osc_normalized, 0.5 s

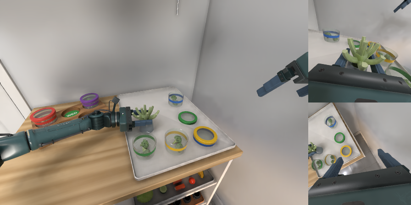R 493 -261 1110, 51 14 -85, 23 -97 -2, 105. L 551 134 911, 41 -90 -10, -91 -42 0, 57. Base. Head 12 33. Camera 117 18 1279, 82 17 -54, 20 -98 0

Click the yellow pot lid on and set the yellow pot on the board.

[0.000, 0.000, 0.000, 0.000, 0.000, 0.000, -0.91, 0.002, 0.001, 0.003, 0.000, 0.000, 0.000, -0.86, 0.000, 0.000, 0.000, 0.000, 0.000]
